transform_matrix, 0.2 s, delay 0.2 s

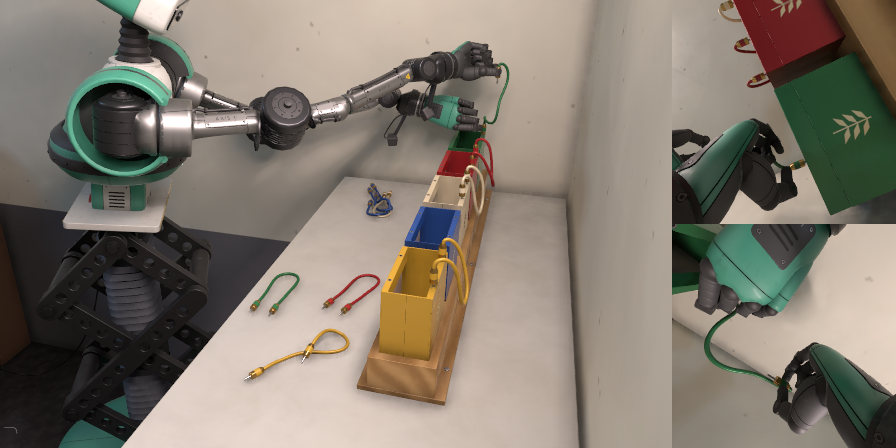R 842 22 351, 98 -21 -2, 21 98 2, 0, tips 18 35 106, 19 56 108, 7 45 63, -10 43 56, -22 42 51. L 818 97 201, 93 24 -27, -25 97 -3, 11, tips 17 -29 107, 17 -65 108, 6 -43 74, -10 -40 66, -22 -39 59. Base. Camera 275 -1361 641, 12 90 -42, 99 -14 -1
right matrix: -0.019 0.212 0.977 0.842 0.020 0.977 -0.212 0.022 -1.000 0.016 -0.023 0.351; gripper: 0.000; thumb: 0.018 0.035 0.106; index: 0.019 0.056 0.108; middle: 0.007 0.045 0.063; ring: -0.010 0.043 0.056; little: -0.022 0.042 0.051
left matrix: -0.257 -0.255 0.932 0.818 -0.100 0.966 0.236 0.097 -0.961 -0.033 -0.274 0.201; gripper: 0.011; thumb: 0.017 -0.029 0.107; index: 0.017 -0.065 0.108; middle: 0.006 -0.043 0.074; ring: -0.010 -0.040 0.066; little: -0.022 -0.039 0.059
base: 0.000 0.000 0.000

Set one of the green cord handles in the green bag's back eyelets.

right matrix: -0.019 0.212 0.977 0.842 0.020 0.977 -0.212 0.022 -1.000 0.016 -0.023 0.350; thumb: 0.020 0.049 0.100; index: 0.022 0.042 0.098; middle: 0.007 0.045 0.062
left matrix: -0.255 -0.256 0.932 0.802 -0.099 0.966 0.238 0.097 -0.962 -0.032 -0.272 0.206; thumb: 0.018 -0.028 0.107; middle: 0.006 -0.043 0.075; little: -0.021 -0.039 0.059
